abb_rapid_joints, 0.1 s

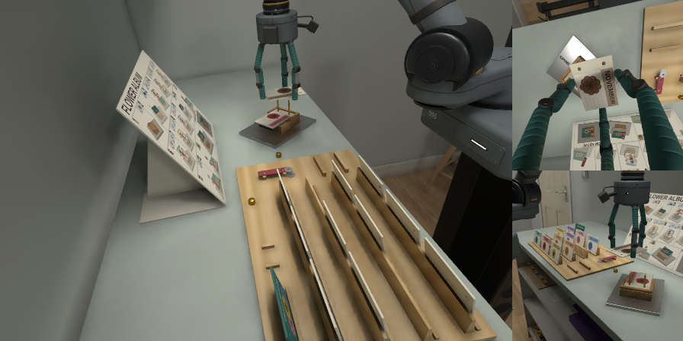R joints -14 71 30 89 -20 72 -109, 427 -291 137, 0 0 -100, -54 84 0, 87. Torso joints 748. Camera 606 514 461, -9 -81 -58, -98 17 -9
MoveAbsJ [-14.3,71.2,30.1,89.1,-20.0,71.7,-109.5], vmax, fine, tool0;
g_MoveTo 87.1;
Set_torso [747.8];

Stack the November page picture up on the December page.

MoveAbsJ [-8.4,64.9,31.5,87.0,-20.0,72.2,-129.6], vmax, fine, tool0;
g_MoveTo 76.3;
